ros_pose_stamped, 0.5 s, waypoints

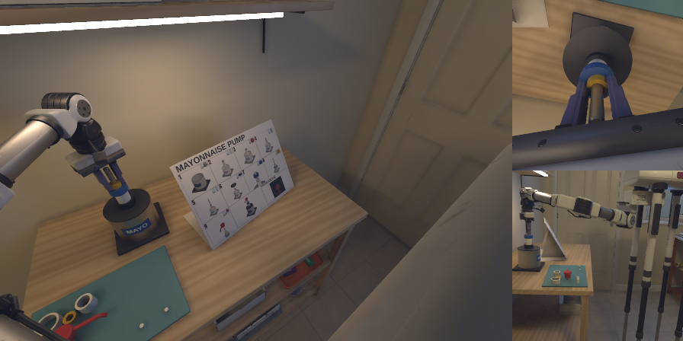R 830 34 224, 0 0 -100, -39 92 0, 27. Base. Camera 239 -49 641, 62 -44 -65, -58 -82 0
pose: {position: {x: 0.8299, y: 0.0336, z: 0.2239}, orientation: {x: 0.198, y: -0.980, z: 0.002, w: 0.001}}
gripper: {position: 0.0265}
base: {forward: 0.0000, left: 0.0000, turn_left: 0.000}

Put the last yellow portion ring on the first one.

pose: {position: {x: 0.8300, y: 0.0336, z: 0.2236}, orientation: {x: 0.198, y: -0.980, z: 0.001, w: 0.003}}
gripper: {position: 0.0405}
base: {forward: 0.0001, left: 0.0000, turn_left: 0.000}
